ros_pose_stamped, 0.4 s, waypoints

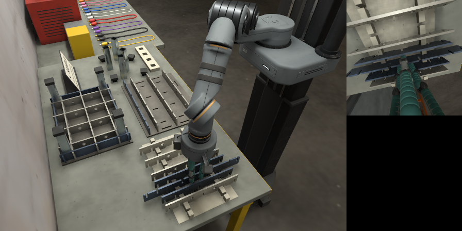R 542 288 53, 0 0 -100, -86 -50 0, 24. Base. Camera 806 684 783, -30 -65 -70, -91 42 0
pose: {position: {x: 0.5417, y: 0.2877, z: 0.0527}, orientation: {x: -0.867, y: 0.499, z: 0.000, w: 0.001}}
gripper: {position: 0.0244}
base: {forward: 0.0000, left: 0.0000, turn_left: 0.000}

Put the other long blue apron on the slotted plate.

pose: {position: {x: 0.5415, y: 0.2875, z: 0.0404}, orientation: {x: -0.865, y: 0.502, z: -0.001, w: -0.001}}
gripper: {position: 0.0003}
